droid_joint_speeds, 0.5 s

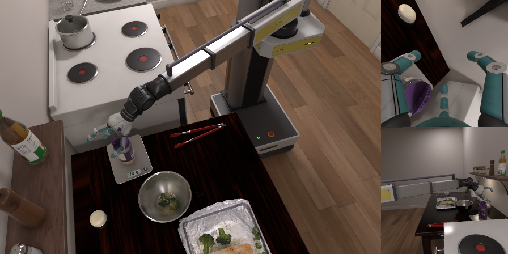R joints 66 199 194 -13 -38 81, 436 -953 985, 20 -78 -60, -82 -47 34, 101, tips 0 -60 147, 50 29 147, -50 29 147. Torso joints 653. Camera 1063 -761 1868, -56 14 -82, 29 96 -3

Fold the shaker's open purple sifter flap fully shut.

[0.33, -0.031, -0.031, 1.60, -0.34, -1.01, 0.34, 0.000, 0.001, 0.000, -0.009, -0.005, -0.001, 0.010, -0.005, -0.001, 0.000]
